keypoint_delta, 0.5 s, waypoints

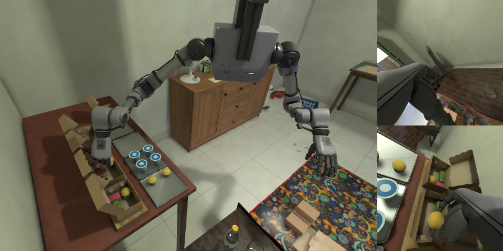R -344 670 619, -21 94 27, 16 30 -94, 23, tips 15 20 124, 23 72 126, 5 43 70, -11 40 63, -27 38 57. L 590 626 585, -1 98 -18, 6 18 98, 96, tips 15 12 123, 26 -105 124, 5 -106 125, -16 -106 122, -40 -102 103. Base. Camera 1583, 3 59 81, 100 -5 0

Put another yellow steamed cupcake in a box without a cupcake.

R502559499500502495499499504t501502500i500497500m500500500r500500500l500500500
